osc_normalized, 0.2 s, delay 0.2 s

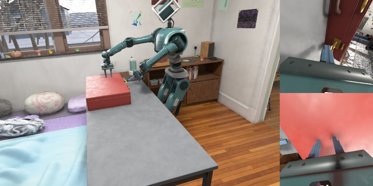R 597 -130 128, -1 -1 -100, 100 9 -1, 40. L 391 -141 58, 86 -11 -50, 49 -5 87, 0. Base. Camera 599 1570 666, -16 -90 -40, -98 20 -5

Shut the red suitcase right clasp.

[-0.001, 0.004, -0.015, 0.000, 0.000, 0.000, 0.28, 0.006, -0.015, -0.010, -0.010, 0.007, 0.013, 1.00, 0.000, 0.000, 0.000]
